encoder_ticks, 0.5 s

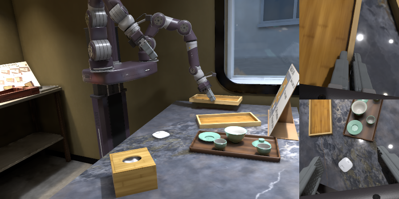R joints 17 1 4 128 53 39 81, 419 -178 416, 43 39 -81, 67 -74 0, 94. L joints 37 31 66 77 149 26 7, 411 392 73, 51 10 -85, 22 -98 1, 10. Torso joints 774. Base. Camera 1112 -984 503, -65 71 -26, 75 66 -8
2237,2063,2096,3507,2647,2492,2971,94,2471,2397,2801,2928,3747,2347,2125,10,774,0,0,2048

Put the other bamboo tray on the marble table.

2237,2063,2096,3507,2647,2492,2971,94,2464,2394,2803,2916,3782,2332,2117,0,774,0,0,2048
